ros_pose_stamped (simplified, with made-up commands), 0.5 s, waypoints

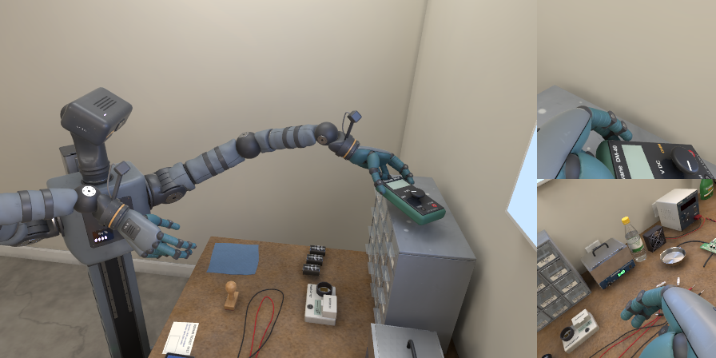R 338 111 293, -4 83 -56, 99 -5 -14, 70, tips 15 4 124, 24 89 126, 6 89 126, -10 41 66, -21 39 60. L 548 608 371, 80 -11 -58, -13 -99 0, 76, tips 15 1 125, 24 -89 125, 6 -90 126, -10 -43 56, -22 -42 51. Camera 1024 -137 796, -72 52 -45, 58 81 0
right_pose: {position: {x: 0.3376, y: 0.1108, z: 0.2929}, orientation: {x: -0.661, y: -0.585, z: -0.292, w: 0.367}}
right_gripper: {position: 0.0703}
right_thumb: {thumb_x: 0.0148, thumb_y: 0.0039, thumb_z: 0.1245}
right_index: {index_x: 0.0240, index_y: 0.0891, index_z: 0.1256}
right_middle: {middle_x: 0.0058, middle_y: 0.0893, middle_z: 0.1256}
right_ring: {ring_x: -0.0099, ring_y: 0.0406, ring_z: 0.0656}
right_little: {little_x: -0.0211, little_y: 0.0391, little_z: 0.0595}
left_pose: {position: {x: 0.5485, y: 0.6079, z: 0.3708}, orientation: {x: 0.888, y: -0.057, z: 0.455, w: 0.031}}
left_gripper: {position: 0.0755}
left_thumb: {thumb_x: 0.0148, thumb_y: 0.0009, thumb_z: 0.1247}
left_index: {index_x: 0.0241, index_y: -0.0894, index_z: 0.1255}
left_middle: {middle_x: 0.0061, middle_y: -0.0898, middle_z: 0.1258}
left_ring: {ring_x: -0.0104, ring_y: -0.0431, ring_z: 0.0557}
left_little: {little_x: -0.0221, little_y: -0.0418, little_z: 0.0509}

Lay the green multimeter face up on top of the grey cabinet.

right_pose: {position: {x: 0.3375, y: 0.1105, z: 0.2930}, orientation: {x: -0.661, y: -0.586, z: -0.292, w: 0.367}}
right_gripper: {position: 0.0704}
right_thumb: {thumb_x: 0.0149, thumb_y: 0.0035, thumb_z: 0.1248}
right_index: {index_x: 0.0239, index_y: 0.0893, index_z: 0.1256}
right_middle: {middle_x: 0.0058, middle_y: 0.0895, middle_z: 0.1256}
right_ring: {ring_x: -0.0099, ring_y: 0.0406, ring_z: 0.0657}
right_little: {little_x: -0.0216, little_y: 0.0391, little_z: 0.0596}
left_pose: {position: {x: 0.5694, y: 0.6527, z: 0.3308}, orientation: {x: 0.876, y: -0.009, z: 0.483, w: 0.012}}
left_gripper: {position: 0.0607}
left_thumb: {thumb_x: 0.0197, thumb_y: -0.0476, thumb_z: 0.1187}
left_index: {index_x: 0.0225, index_y: -0.0606, index_z: 0.1222}
left_middle: {middle_x: 0.0054, middle_y: -0.0623, middle_z: 0.1205}
left_ring: {ring_x: -0.0106, ring_y: -0.0434, ring_z: 0.0555}
left_little: {little_x: -0.0216, little_y: -0.0417, little_z: 0.0508}
